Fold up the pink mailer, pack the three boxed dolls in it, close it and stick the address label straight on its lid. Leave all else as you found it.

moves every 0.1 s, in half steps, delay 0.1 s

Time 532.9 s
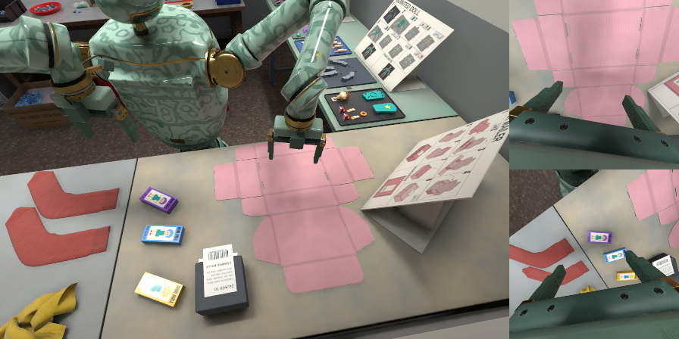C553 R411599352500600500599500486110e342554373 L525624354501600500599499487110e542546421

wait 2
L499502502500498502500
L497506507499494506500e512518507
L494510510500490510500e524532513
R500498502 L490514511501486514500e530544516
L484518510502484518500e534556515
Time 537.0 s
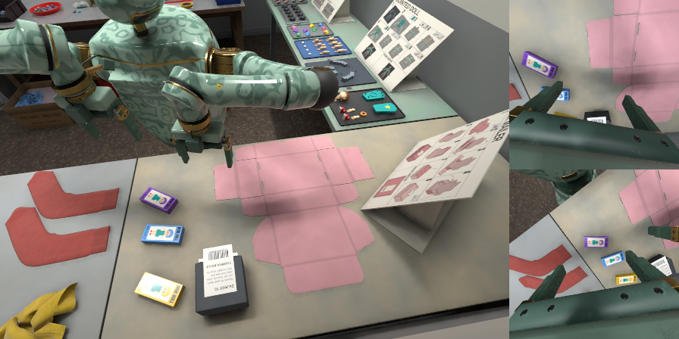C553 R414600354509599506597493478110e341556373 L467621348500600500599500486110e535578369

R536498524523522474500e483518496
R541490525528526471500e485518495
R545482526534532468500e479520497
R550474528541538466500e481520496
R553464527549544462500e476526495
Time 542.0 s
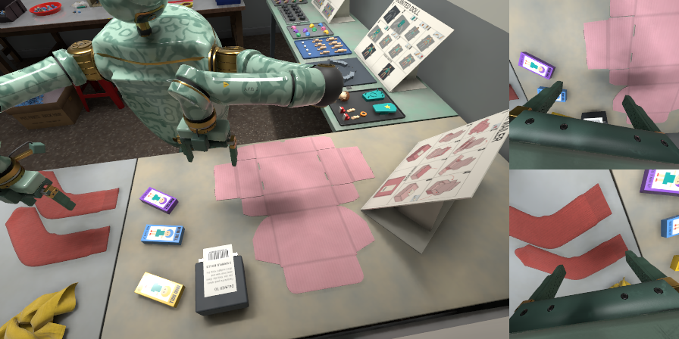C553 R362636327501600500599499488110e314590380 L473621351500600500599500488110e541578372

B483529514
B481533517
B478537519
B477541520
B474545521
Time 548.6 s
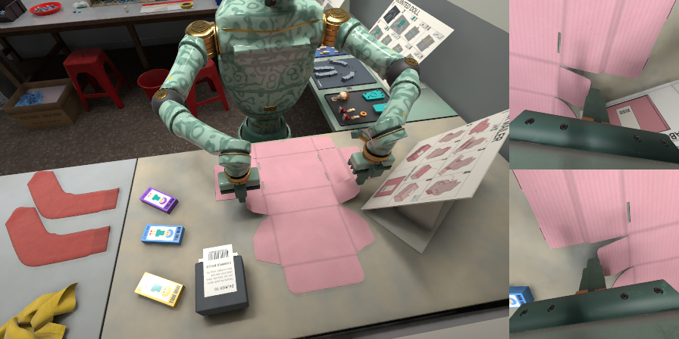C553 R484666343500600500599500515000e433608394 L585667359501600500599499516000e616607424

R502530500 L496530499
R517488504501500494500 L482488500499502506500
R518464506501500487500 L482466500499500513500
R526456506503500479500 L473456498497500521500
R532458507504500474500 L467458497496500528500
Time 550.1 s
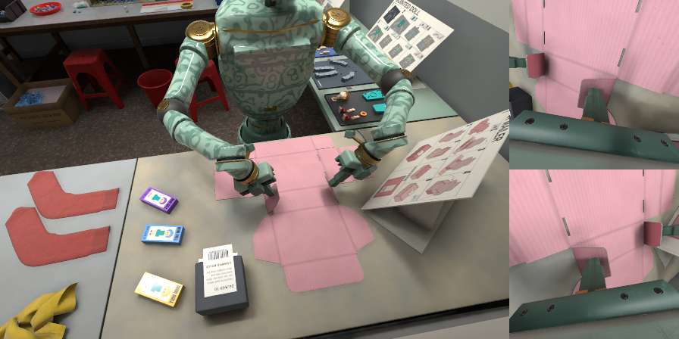C553 R512659347549587507586450513000e435616395 L557661355451587492586550514000e613615425

R532536507 L466536496
R519532504 L479532499
R511524504 L489522498
R507516503 L494516499
R502508501 L498508500
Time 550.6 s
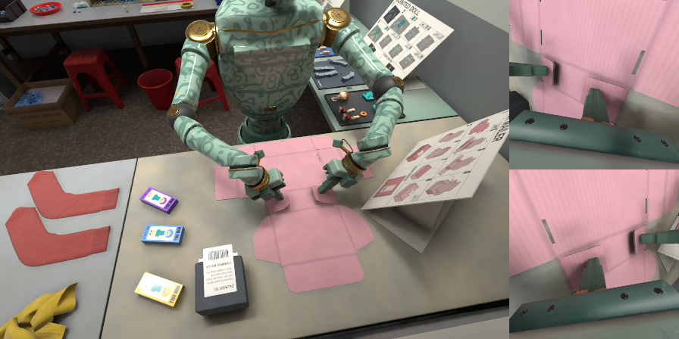C553 R517667348549587508586450513000e440620396 L551668354451587492585550514000e609619423

hold
hold
hold
hold
R498492500 L500492502500500498500
R496458501498500511500 L502458501502500489500
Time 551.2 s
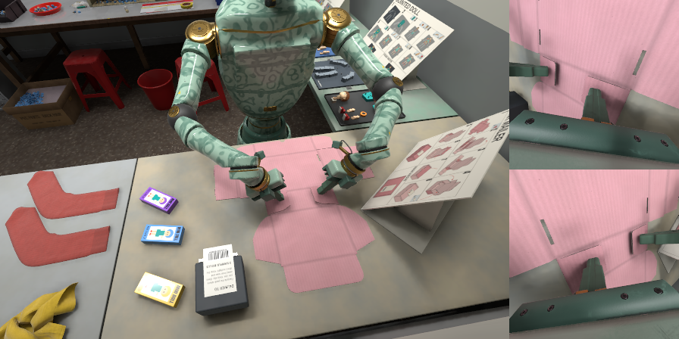C553 R518667348549587507586450513000e440620396 L551668354451587492585550514000e609619424

R492420502496500519500 L507420504502500481500
R480402511496500526500 L517404519504500474500
R462412523496500528500 L529414536503500470500
R440442541496498528500 L544444558504500472500
R420474555498498525500 L559474577505500476500
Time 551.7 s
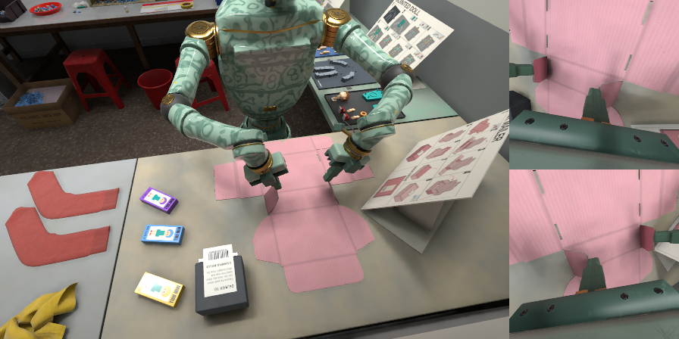C553 R512648351533594504593467515000e436605392 L556649358468595494593532515000e614603423

R410490564499500523500 L568492589505500478500
R409494566499500521500 L566496591505500478500
R407498569499500521500 L566498591505500478500
R409500568499500521500 L564500592506502480500
R418510572498500519500 L557512596506500482500
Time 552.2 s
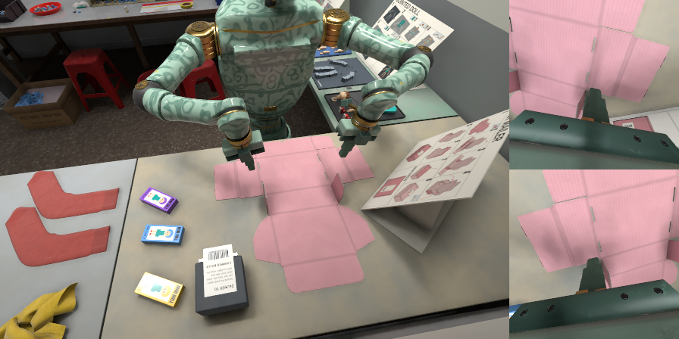C553 R489646367514599501598486515000e415599399 L572647380487599496598514516000e630597436

R430524578498500517500 L543526597505500485500
R447542582501500512500 L526542595503500487500
R460556585502500510500 L511556592502500491500
R471564587502500508500 L502564590503500493500
R475558580499498506500 L499558582503500495500
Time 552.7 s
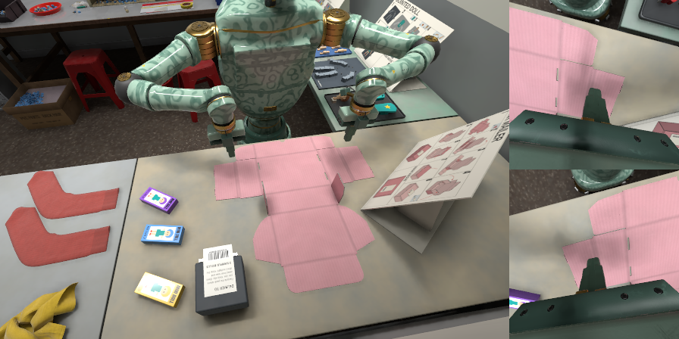C553 R475655387502600500599498515000e403601407 L580657404498600498599502516000e639600450

R485534551 L498534552
R492514520 L499514521
hold
L500500500
R500502500 L500502500
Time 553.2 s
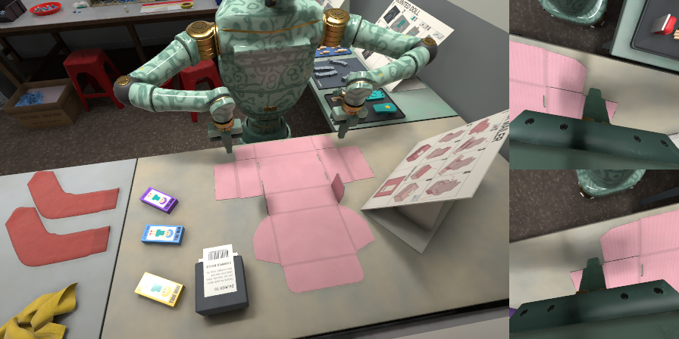C553 R472662396501600500599499516000e401604409 L580663413500600499599500516000e640602453

R500524500500500502500 L498524500
R500546500e507534503 L496546501502502500500
R500544502 L496544499
R502528501500502500500 L496528499
R513512503 L485512497
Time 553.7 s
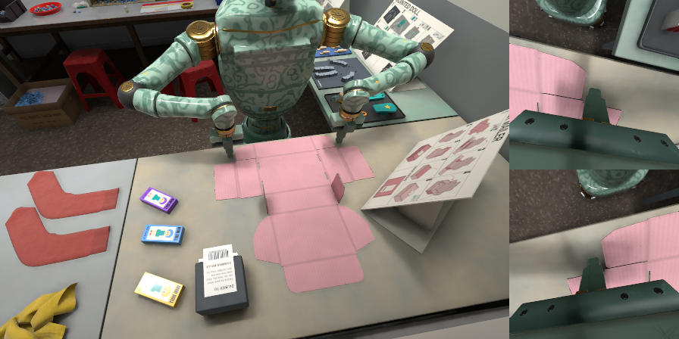C553 R472670396500600500599500516000e402609410 L579671413500600501599500515000e639606452

R524504505 L475506498
R521500503 L477504497
R508498500 L485502497
R504490501 L487496497
R507480503 L487486499
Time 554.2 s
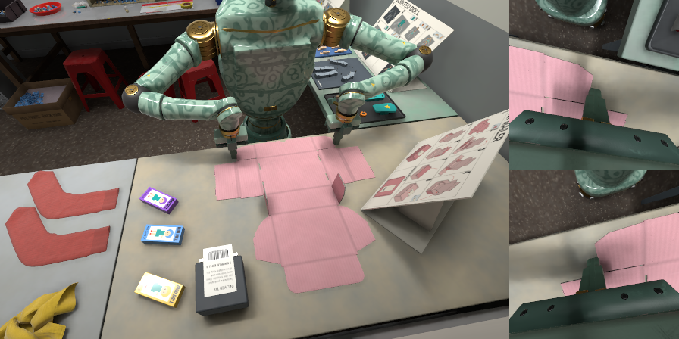C553 R475670396498600500599502515000e405610407 L577671413501600501599499515000e638607448

R512466506 L485468499
R518456506 L482454500
R526450506 L473448498e492482481
R526460506 L473460498
R498510500 L500510502
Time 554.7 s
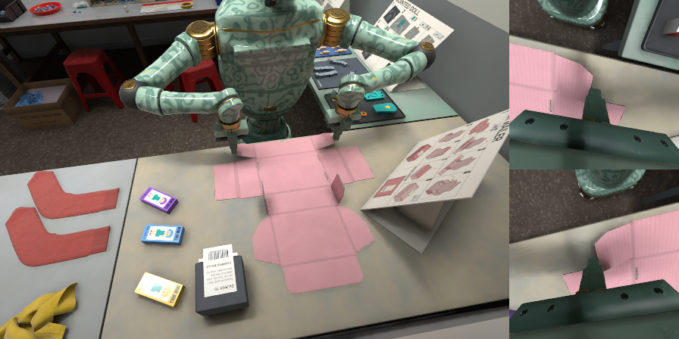C553 R478660396498600500599502515000e407603404 L574662412502600501599498515000e636602445

R468560495 L530560505
R477564497 L521562503
R502532501 L498530499
R517490504501500494500 L483490498497500507500
R517466504503500487500 L481466498497500513500
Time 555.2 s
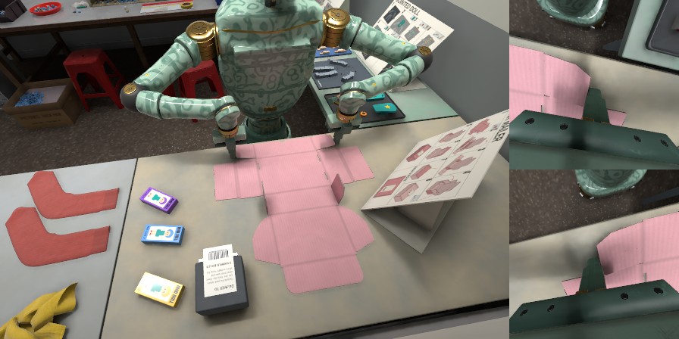C553 R475669396499600500599501515000e404609407 L576671412500600501599500515000e638607449

R524456507503498479500 L473456498496500519500
R532458507504498472500 L467458497496500526500
R539464507505500468500 L458464497495500532500
R545470508507500468500 L454470496496500534500
R547478510505500470500 L452476495497500531500
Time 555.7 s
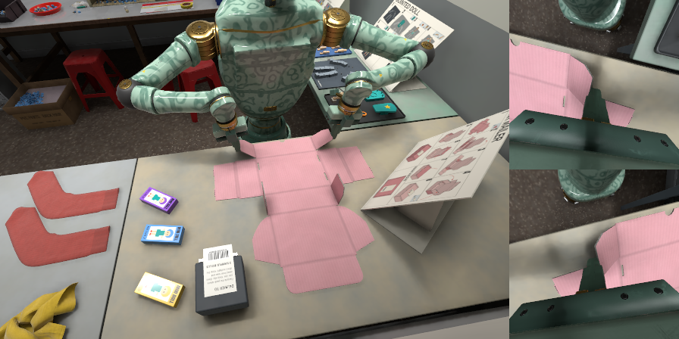C553 R483659397521598504597479515000e401608410 L569661411479598497597521515000e640606453

R551480509504500472500 L449480493496500528500
R554488510504500474500 L445488492496500526500
R556494510504500474500 L443494493495502524500
R558504511503500477500 L442504491497500523500
R558514511502500481500 L442514491496500519500
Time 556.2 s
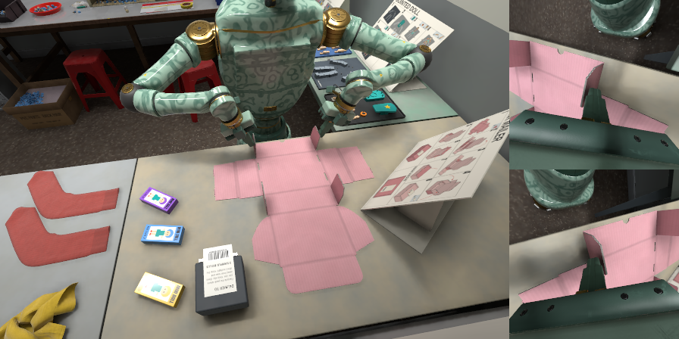C553 R496656399543590507589457514000e403613410 L555657409457590493589543514000e639610452

R554526510501500487500 L447528492497500513500
R547536508 L454536494
R532536507 L466536496
R519530504 L479530497
R509522502 L489522498
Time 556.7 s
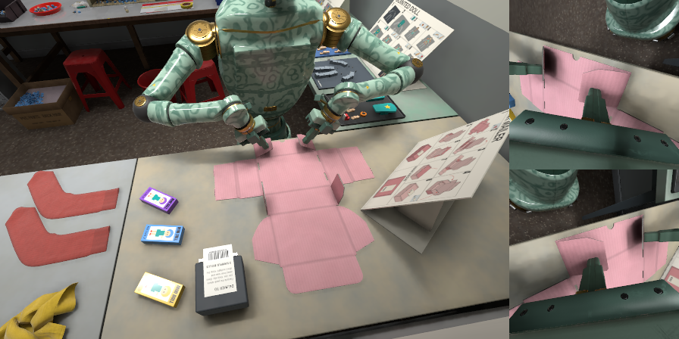C553 R508664401549587508586450514000e410621408 L543665407451587492586550513000e633618446

R505516503 L494516501
R502510501
hold
hold
hold
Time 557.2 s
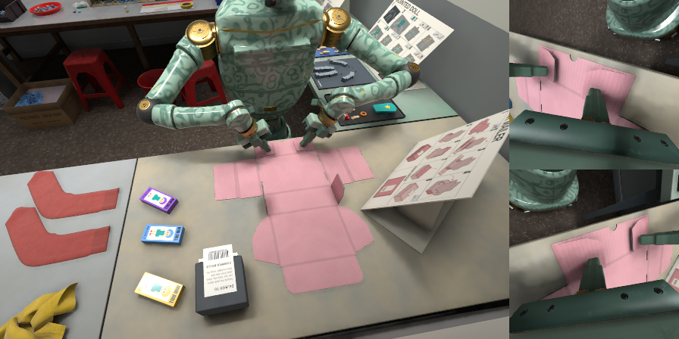C553 R509667402549587508586450514000e411623408 L542668407451587492586550513000e633619446

hold
R500492500500500502500 L500496502501500498500
R496460501500500510500 L502464501502500489500
R494424501498500519500 L507426503504500481500
R492404502495500524500e531422456 L509402504503500477500
R490406502493496522500 L508406500503504477500
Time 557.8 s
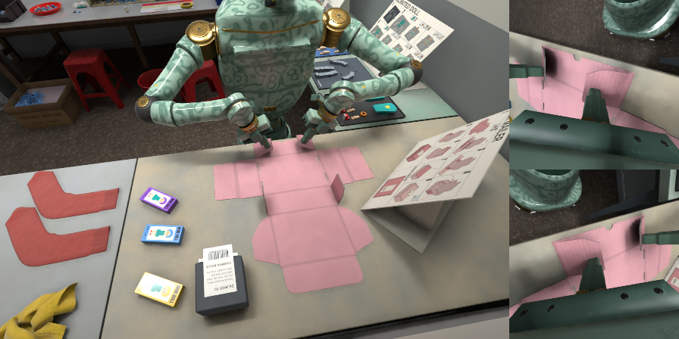C553 R508657401541591507590458514000e415612402 L543658407458591493590542514000e631609440

R482438504487472513500 L505438478492528483500
R475472506481448505500 L503470452483552490500
R471494509477434499500 L502492438478566493500
R471496507477432497500 L500494436476570493540
R475496508477432497500 L494496440474570494540
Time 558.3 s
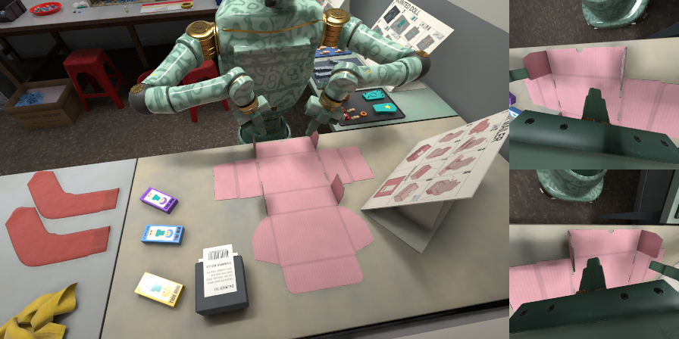C553 R503646402533594506580469551000e413606401 L544647397467594496592531475000e625604432

R479496505477432499540 L487498444474568496540
R480498503479432509540 L474500451474568496540
R482498500482434519540e523492484 L463502455474568496540
R485500495485436522540 L451504458475568498524
R488500494485434524540 L446508461475568498500
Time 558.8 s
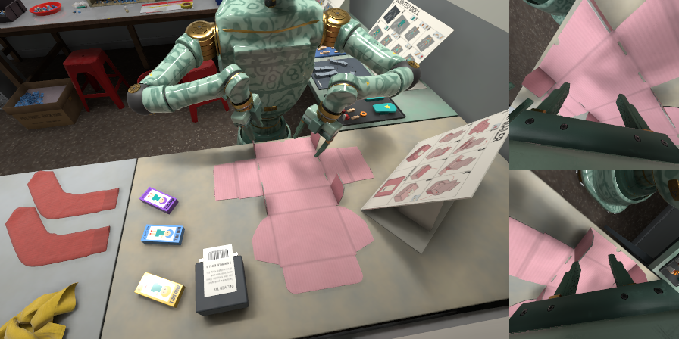C553 R497645403522597506537486592067e415606400 L538648384468595495560516421099e614609424

R490502494485434526531 L445514468475568498500e441536475
R492508492485436524500 L449526473475562498500
R494536493488452517500 L454556478484540500500
R495560495492472510500 L460578485
R498546499495488505500 L476560493
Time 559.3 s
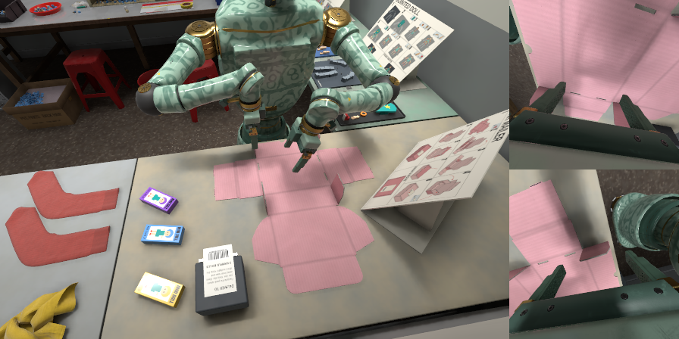C553 R495651401501600501487499599110e423607397 L525657376467594495515501401100e601620420

L491524498
R500498502
hold
R500504500 L498504500
R500526502502502500500e499530506 L494530499
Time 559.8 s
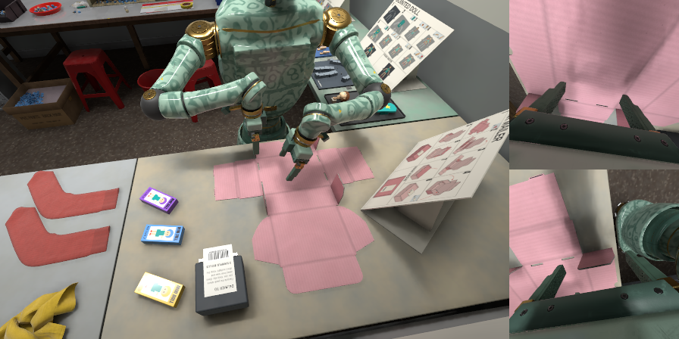C553 R495655401500600499484501599110e424608397 L523662376466594495516500401100e599622420

R500544500 L488554501
R501536487 L490554500
R504510474 L496534501498500500500
R508486472 L500520502
R506470474
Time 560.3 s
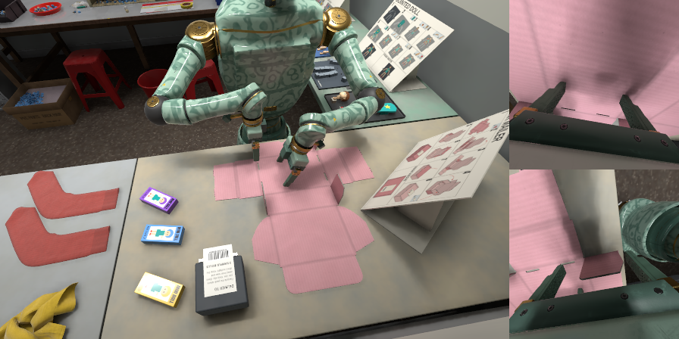C553 R496661398500600500485500599110e424613398 L522670376466594495516500401099e597627421

R505460468
R505456458
R506458447
R508466439
R509478440498500499500
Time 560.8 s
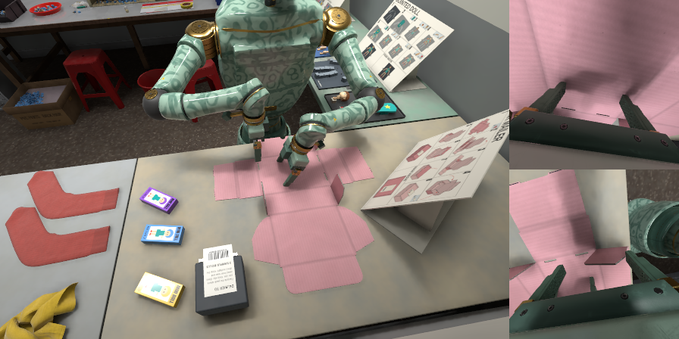C553 R497651389500600501485498599110e427606395 L522670376465594495516501401099e597627421

R507492457e512504497
R501518520496500499500e495520505 L500510502
R499544584492502500500e488532509 L505498503
R510560604 L526482506
R528560586491500498500 L553470506
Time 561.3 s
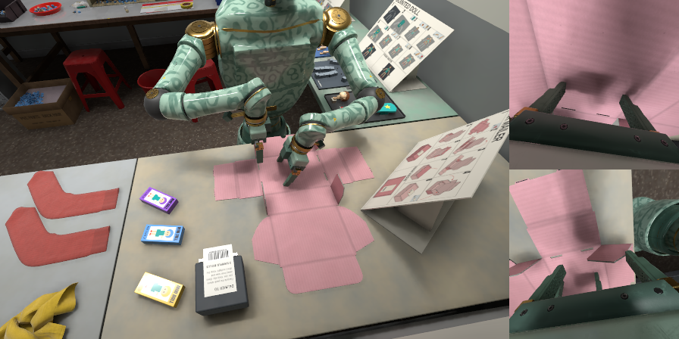C553 R498654394500600500485500599110e427610395 L522670376466594495516500401100e599627422

R550554558493500497500 L580474510
R563556533494500499500 L592494516
R571550512e570544500 L575516511
R566536501e564536504 L543528507
R542518488 L515530503
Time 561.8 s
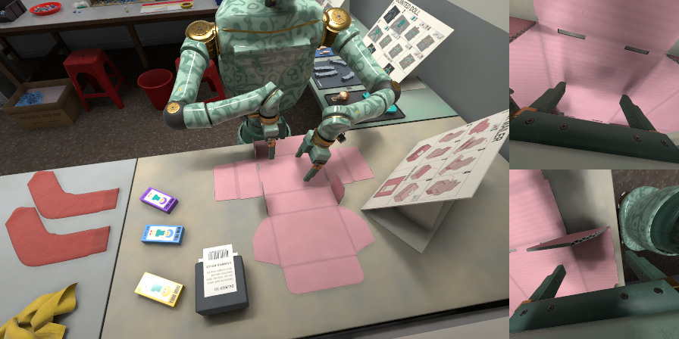C553 R513668404500600495485505599110e443620395 L541668378466594494516499401100e613626430

R519502475 L504526501
R505486476 L502522501
R502474483
R503464485
R503460479
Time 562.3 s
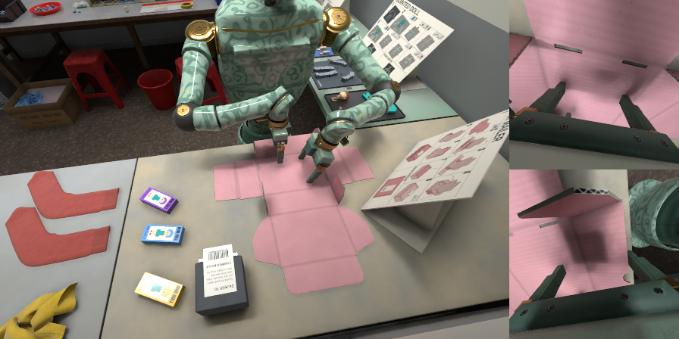C553 R517666400500600495485505599110e445617394 L542670379465594495516501401099e613626430

R505460470
R506464466
R507472459
R508482453
R509496449e506508501
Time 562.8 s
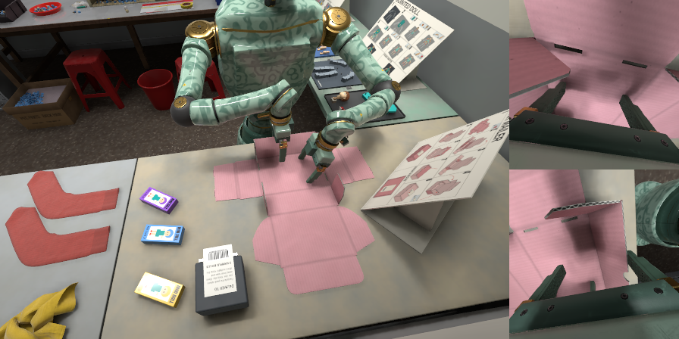C553 R518657393500600496485504599110e446611392 L542670379465594495516501401099e613626430

R507512451
R505538460502502500500
R504556472504500501500
R502560483504500501500
R502552489504500499500
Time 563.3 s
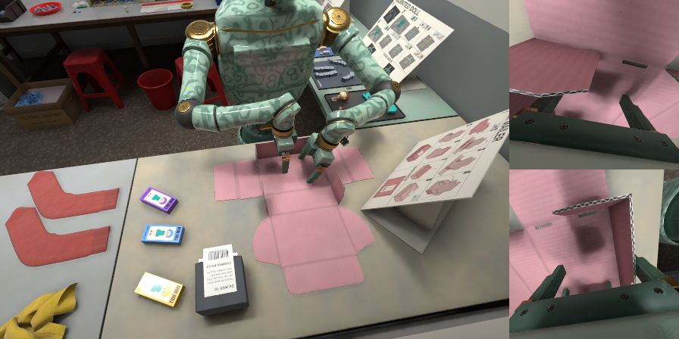C553 R519665384500600499485501599110e449619394 L542670379465594495516501401099e613627430

R501544494
R501536496
R500526498
hold
R500522498507500503500
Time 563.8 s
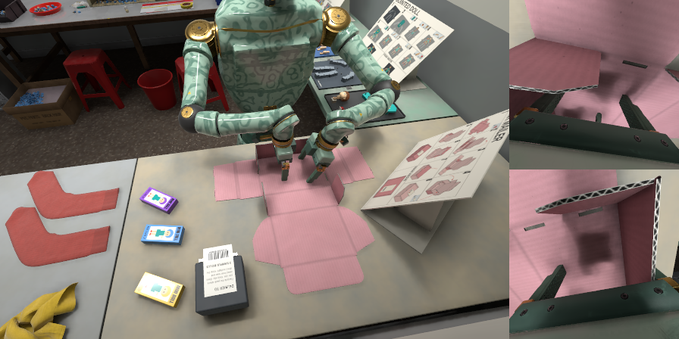C553 R519670383501600498485503599110e448622396 L542670379465594495516501401099e613627430

hold
hold
L501498498
L505476495499500496511
L516454480498500492500
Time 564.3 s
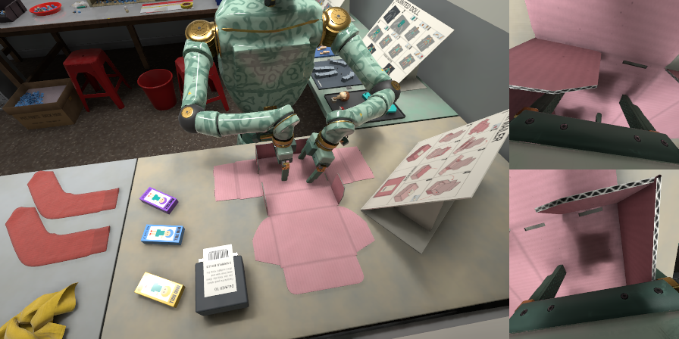C553 R519670383500600497485503599110e448622395 L542669379466594495516501401100e614625429

L530448462499500486500
L541468439503500477500
L545494422506500472500
L546506413505500468500
L552508414503500469500
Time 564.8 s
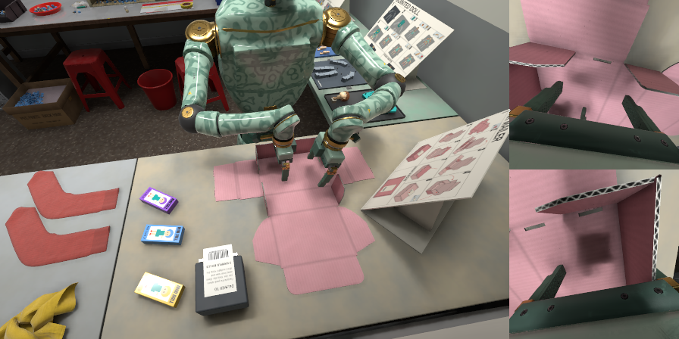C553 R519670383500600497485503599110e449622395 L551662366482598497516500401110e606614420

L562506432502500473500
L570506455502500481500
L548504487502500489500
L519502512
L500488525
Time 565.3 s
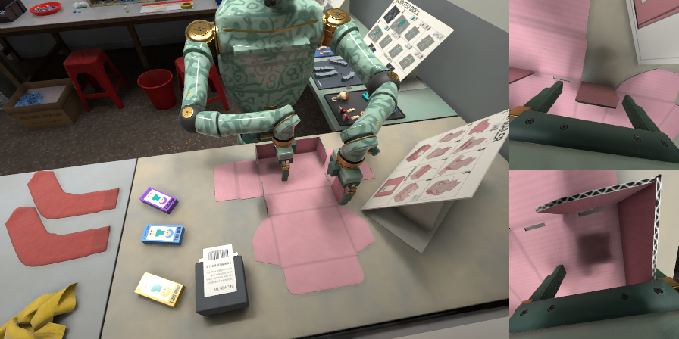C553 R519670383500600497485503599110e449622395 L564662355500600500515500401110e602610417

L496474528500500500497
L497462530
L494460538502500500493
L492464547
L490472556504500501493
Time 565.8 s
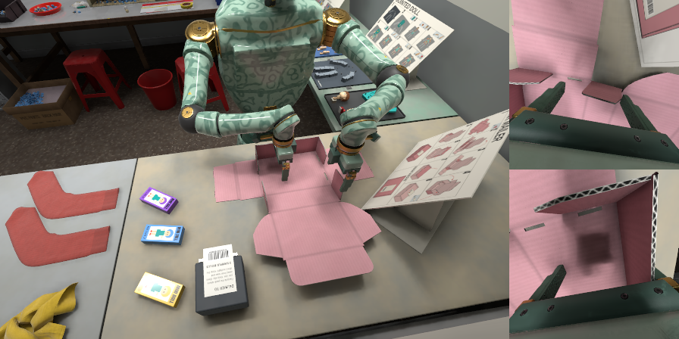C553 R520670383500600497485503599110e449622395 L563653363501600498516498401102e610605420

L490490564
L490502564506500501490e527502518
L491512558
L492520547507500503494
L494524534
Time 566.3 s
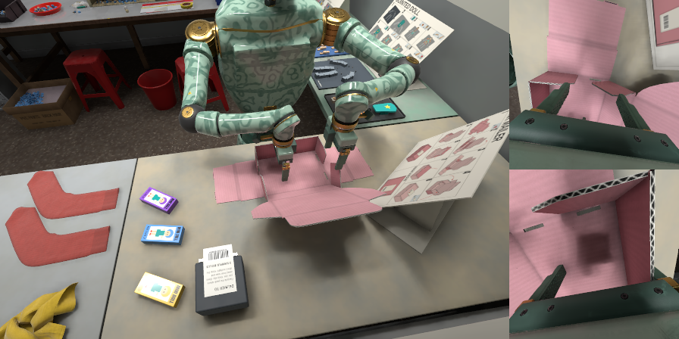C553 R520670383500600497485503599110e449622396 L561649377501600496516496401081e617604424

L497524521
L496524509
L497526503
L498528500
L500528498508502500476
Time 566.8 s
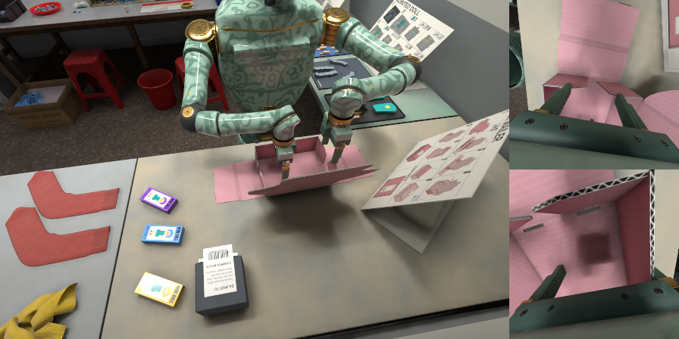C553 R520670383500600497485503599110e449622396 L560650382500600496516496401080e618604425

L501532496
R499518502 L499530496509500502500
R497488503
R495452503
R496420499e496446482
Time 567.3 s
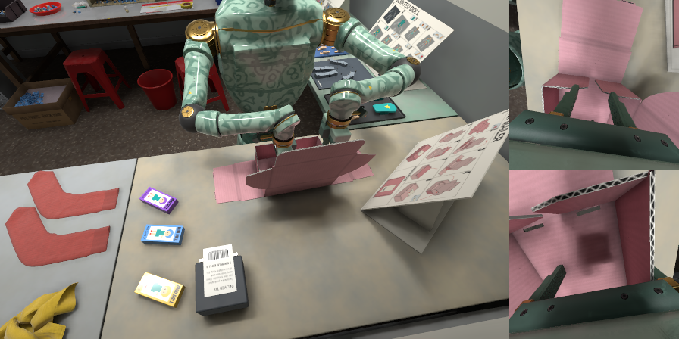C553 R519668383500600499485501599110e448619394 L560652382500600497516497401055e617605425

R496410501e498438482
R496412501e498434484
R487418497502502501500e491432488 L501522498
R447446486502522501500e452450497
R403478473500544500500e408472509
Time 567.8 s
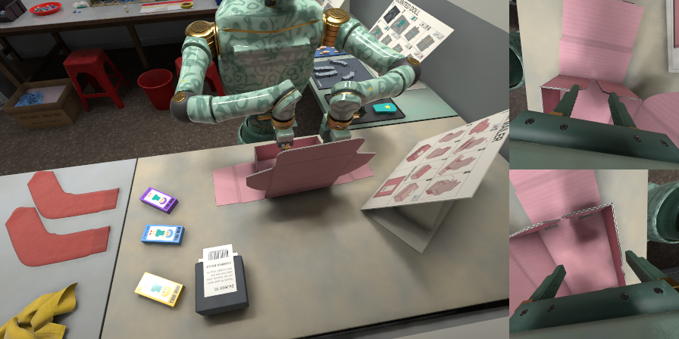C553 R517646383500600500487500599110e444603391 L560652382500600498516498401055e617605425

R379498464500558500500e386486520
R376500463502562500460e387486528
R385504465502570501460e399486534
R390510468502580501460e410488537
R396512467500588502460e421490539
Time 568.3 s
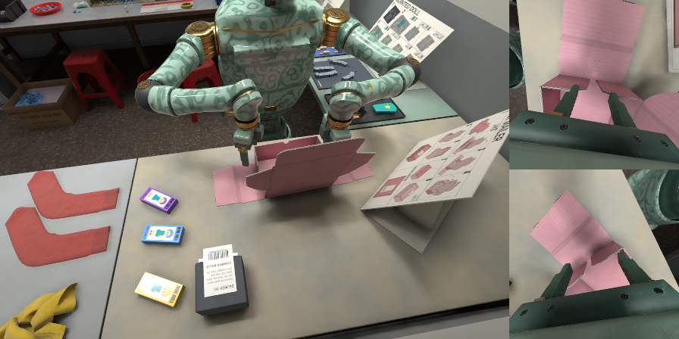C553 R487645375501600500542500591059e416600399 L560652382500600498516498401055e617605425

R400516468500588502460
R406526466502586501469
R412540465502582500500
R423566460500574500500
R436584462500562502500
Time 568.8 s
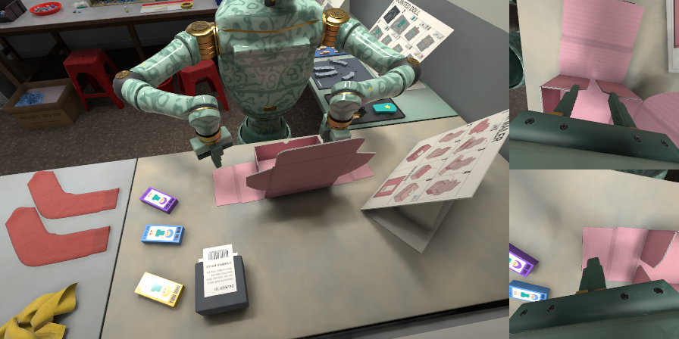C553 R462652367501600500593499537000e401601408 L560652382500600498516498401055e617605425

R461564474500536502500
hold
hold
R501500498500500500500
R501502498 L501522498504500501489
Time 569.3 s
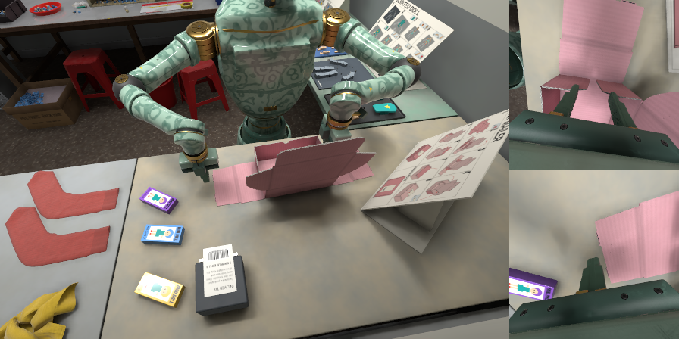C553 R455662363500600500599500515000e400604410 L560652382500600498516498401055e617605425

L502524500
L502524500504500501476
L502526501
hold
hold
